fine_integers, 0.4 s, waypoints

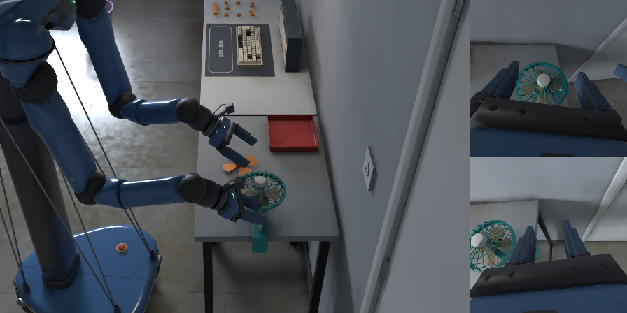R 660 -221 966, 79 24 -57, 29 -96 0, 45. L 605 -11 1006, 83 -9 -55, -11 -99 0, 94. Camera 730 -1404 2251, -9 74 -67, 99 13 1
65963,-22095,96625,-26391,-3909,-13815,4538,60506,-1060,100637,27226,-1446,14583,9400

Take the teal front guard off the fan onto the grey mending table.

65961,-22099,92046,-26389,-3914,-13830,4538,60768,-1100,95886,27216,-1447,14595,9400
